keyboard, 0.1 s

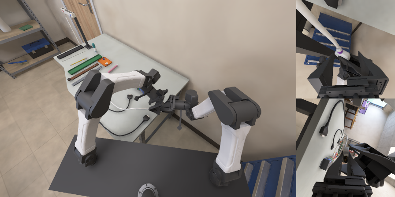R 66 613 329, -96 17 21, -22 -96 -20, 14. L 68 612 339, 65 68 -34, 31 17 94, 75. Camera 1494, 0 83 56, 100 0 0

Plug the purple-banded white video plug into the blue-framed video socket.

R> k7 e1 j1 x10
